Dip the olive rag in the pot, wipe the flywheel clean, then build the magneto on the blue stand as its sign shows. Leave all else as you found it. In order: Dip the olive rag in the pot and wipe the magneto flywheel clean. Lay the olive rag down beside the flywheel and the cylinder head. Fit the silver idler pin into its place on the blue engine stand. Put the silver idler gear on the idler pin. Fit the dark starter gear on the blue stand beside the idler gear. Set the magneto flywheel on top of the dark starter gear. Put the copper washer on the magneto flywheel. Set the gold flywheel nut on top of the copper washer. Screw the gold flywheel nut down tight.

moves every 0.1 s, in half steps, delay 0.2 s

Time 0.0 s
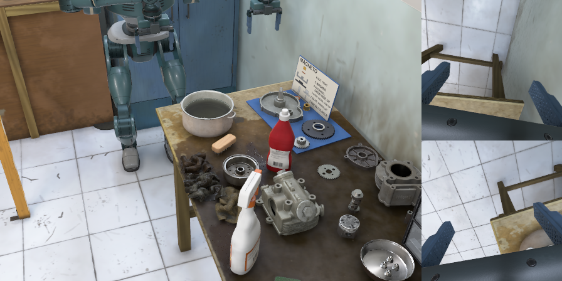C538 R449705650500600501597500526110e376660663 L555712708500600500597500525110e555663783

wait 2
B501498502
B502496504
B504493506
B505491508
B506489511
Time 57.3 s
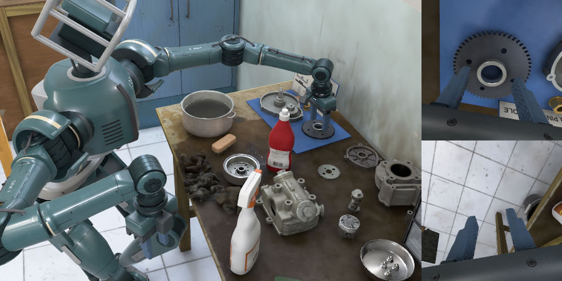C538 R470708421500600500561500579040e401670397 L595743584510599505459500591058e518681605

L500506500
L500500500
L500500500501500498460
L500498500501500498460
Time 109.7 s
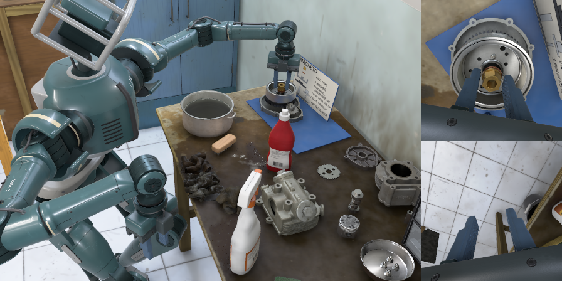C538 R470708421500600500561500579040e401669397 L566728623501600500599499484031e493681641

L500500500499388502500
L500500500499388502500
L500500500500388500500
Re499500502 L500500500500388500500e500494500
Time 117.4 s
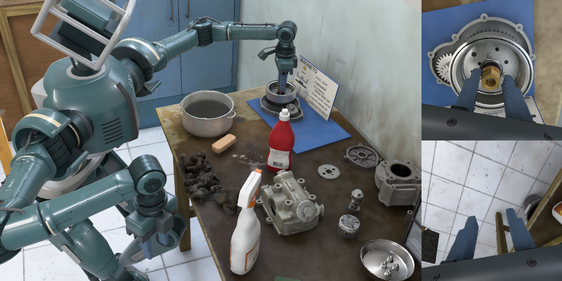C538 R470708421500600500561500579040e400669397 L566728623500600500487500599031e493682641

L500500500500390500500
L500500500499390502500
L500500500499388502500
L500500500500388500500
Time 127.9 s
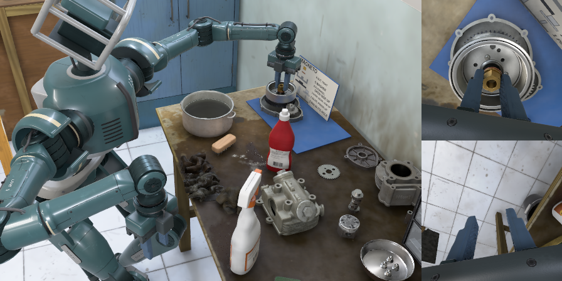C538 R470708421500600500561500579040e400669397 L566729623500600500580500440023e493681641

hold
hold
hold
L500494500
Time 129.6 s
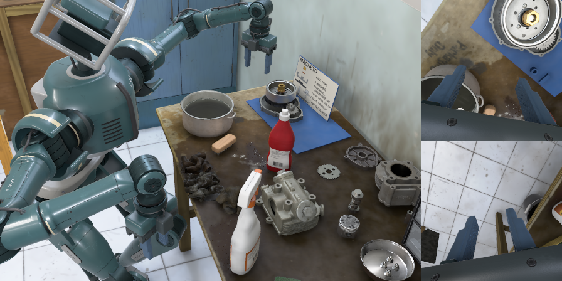C538 R470708421500600500561500579040e400669397 L542704614501600500578499437070e480678649

hold
hold
hold
hold
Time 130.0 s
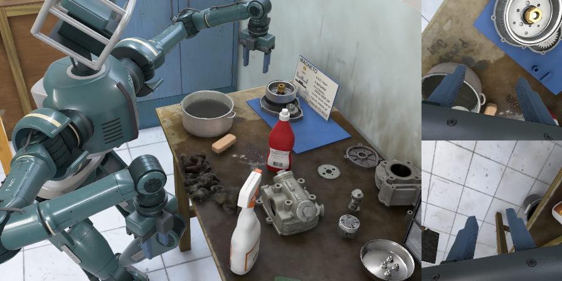C538 R470708421500600500561500579040e400669397 L540703614500600500578500437070e480678649

hold
hold
hold
hold
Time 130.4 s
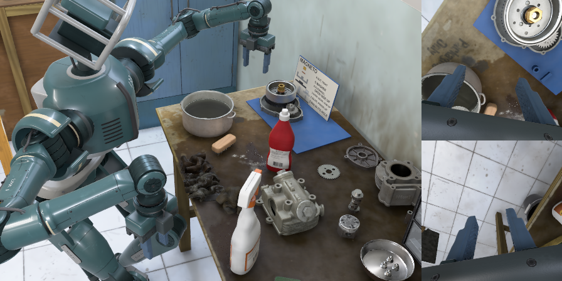C538 R470708421500600500561500579040e400669397 L540703614500600500578500437070e480678649

hold
hold
hold
hold
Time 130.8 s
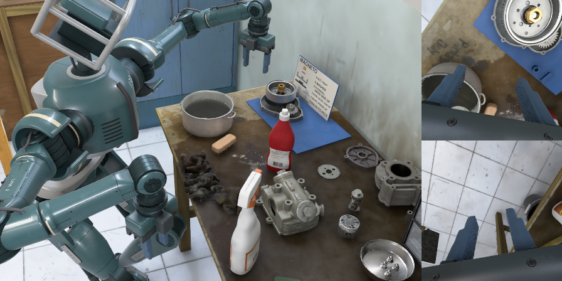C538 R470708421500600500561500579040e400669397 L540703614500600500578500437070e480678649

done
